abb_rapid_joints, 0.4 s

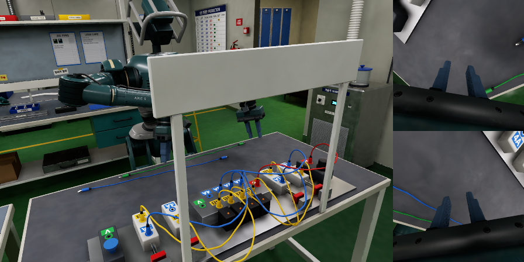R joints 97 31 -108 125 75 -88 44, 374 -124 108, 23 -20 -95, 75 -59 31, 30. L joints 101 68 -113 131 70 -81 8, 377 293 107, 21 16 -97, -81 -52 -26, 30. Torso joints 381. Base. Camera 1161 -384 530, -83 42 -36, 46 89 -4
T_ROB_R: MoveAbsJ [97.3,30.9,-107.8,125.1,74.5,-87.8,43.9], vmax, fine, tool0;
T_ROB_R: g_MoveTo 30.2;
T_ROB_L: MoveAbsJ [101.3,68.4,-113.2,131.0,69.7,-80.6,8.0], vmax, fine, tool0;
T_ROB_L: g_MoveTo 30.5;
Set_torso [380.7];
Set_base [0.0,0.0,0.0];

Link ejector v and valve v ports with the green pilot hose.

T_ROB_R: MoveAbsJ [95.4,27.1,-115.6,129.4,81.3,-96.8,31.9], vmax, fine, tool0;
T_ROB_L: MoveAbsJ [96.5,55.2,-119.3,136.8,68.6,-96.9,10.0], vmax, fine, tool0;
Set_torso [379.8];
Set_base [0.1,0.0,0.0];
